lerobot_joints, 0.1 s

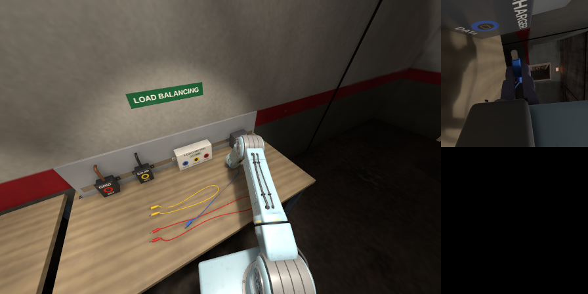R joints 8 71 5 80 64 -78 -90, 786 -189 84, 72 -69 -6, 4 -4 100, 11. Torso joints 547. Base. Camera 23 166 745, 75 -17 -64, -22 -98 0
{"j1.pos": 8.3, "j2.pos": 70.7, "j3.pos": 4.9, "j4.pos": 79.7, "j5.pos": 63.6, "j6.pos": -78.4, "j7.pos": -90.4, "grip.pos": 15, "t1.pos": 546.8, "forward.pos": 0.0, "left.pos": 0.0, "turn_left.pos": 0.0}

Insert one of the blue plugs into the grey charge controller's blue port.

{"j1.pos": 7.6, "j2.pos": 72.6, "j3.pos": 4.3, "j4.pos": 75.8, "j5.pos": 66.9, "j6.pos": -79.6, "j7.pos": -92.5, "grip.pos": 0, "t1.pos": 546.8, "forward.pos": 0.0, "left.pos": 0.2, "turn_left.pos": 0.0}
